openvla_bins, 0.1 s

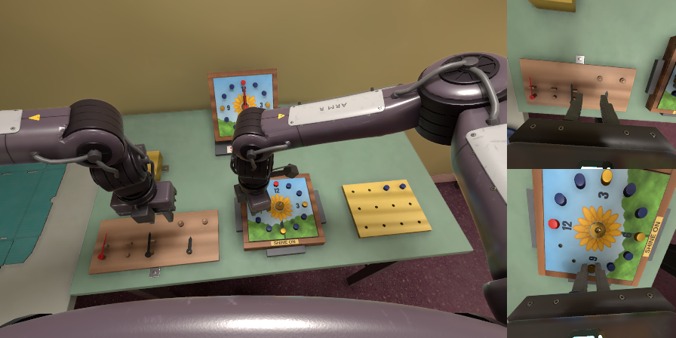R 1 101 664, 0 56 83, 31 79 -53, 13. L -216 112 575, 0 55 83, 99 -9 5, 32. Base. Head 0 56. Camera 652, 0 -56 -83

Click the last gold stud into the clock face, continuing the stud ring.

128 128 128 128 128 128 55 128 128 128 128 128 128 74 128 128 128 128 128
